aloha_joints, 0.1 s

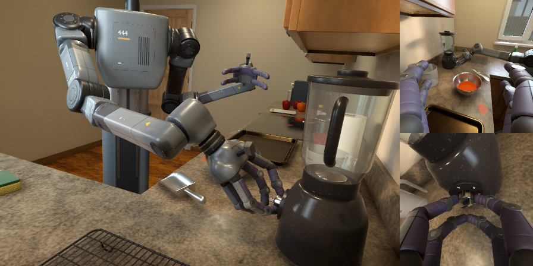R joints 47 -7 -26 44 -131 53 -101, 813 211 75, 38 65 -66, 48 -74 -46, 25, tips 22 -22 175, 22 23 175, -22 7 170, -22 -7 170. L joints -35 -5 76 131 -62 92 -157, 289 426 321, 85 -51 -13, -52 -86 2, 151, tips 22 88 176, 22 -88 176, -22 -88 176, -22 88 176. Torso joints 760. Camera 1263 -165 372, -89 37 -25, 37 93 7
[-0.610, -0.086, 1.321, 2.278, -1.078, 1.611, -2.739, 1.00, 0.022, 0.088, 0.176, 0.022, -0.088, 0.176, -0.022, -0.088, 0.176, -0.022, 0.088, 0.176, 0.825, -0.129, -0.458, 0.770, -2.291, 0.922, -1.757, 0.17, 0.022, -0.022, 0.175, 0.022, 0.023, 0.175, -0.022, 0.007, 0.170, -0.022, -0.007, 0.170, 0.760]

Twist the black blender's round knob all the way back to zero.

[-0.610, -0.086, 1.321, 2.278, -1.078, 1.611, -2.739, 1.00, 0.022, 0.088, 0.176, 0.022, -0.088, 0.176, -0.022, -0.088, 0.176, -0.022, 0.088, 0.176, 0.838, -0.109, -0.539, 0.827, -2.398, 0.918, -1.694, 0.07, 0.022, 0.003, 0.164, 0.022, -0.013, 0.158, -0.022, -0.011, 0.161, -0.022, 0.011, 0.161, 0.761]
